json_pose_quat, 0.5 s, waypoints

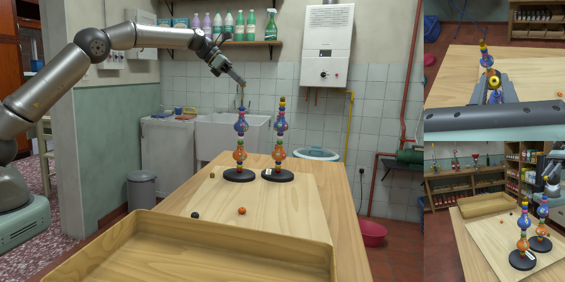R 573 -541 367, 13 -75 -64, -99 -17 -1, 22. Camera -515 -803 406, 92 32 -22, 33 -94 2
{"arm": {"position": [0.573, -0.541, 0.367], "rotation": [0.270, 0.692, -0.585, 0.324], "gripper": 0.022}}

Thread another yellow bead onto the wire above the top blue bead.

{"arm": {"position": [0.574, -0.540, 0.345], "rotation": [0.270, 0.692, -0.585, 0.325], "gripper": 0.000}}
